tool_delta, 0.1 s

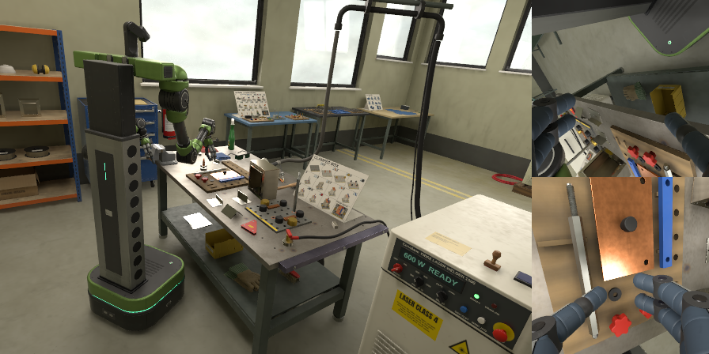R -304 730 2131, 32 90 -31, 55 -44 -71, 27, tips 0 -22 146, 12 21 147, -12 21 147. L -661 714 1971, 47 69 -55, -4 64 76, 89, tips 0 54 145, 12 -53 147, -12 -53 147. Base. Camera 1617, 4 36 93, 100 -10 0

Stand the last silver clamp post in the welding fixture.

R495446507493494497499i500500500m500500500 L500500500500500500499t500500500i500500500m500500500 B500500500
